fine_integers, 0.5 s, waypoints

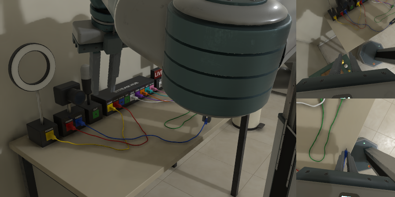R 151 -316 805, 3 -1 -100, -90 44 -3, 11. L 507 195 1161, 16 -31 -94, -89 -46 0, 28. Base. Camera 397 848 1425, 1 -91 -41, -100 -1 0
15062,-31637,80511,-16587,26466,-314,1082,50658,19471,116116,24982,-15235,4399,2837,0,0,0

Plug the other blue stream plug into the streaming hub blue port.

21358,-32924,83449,-20506,19860,-3540,0,50650,19477,116120,24985,-15237,4398,2837,2,1,1
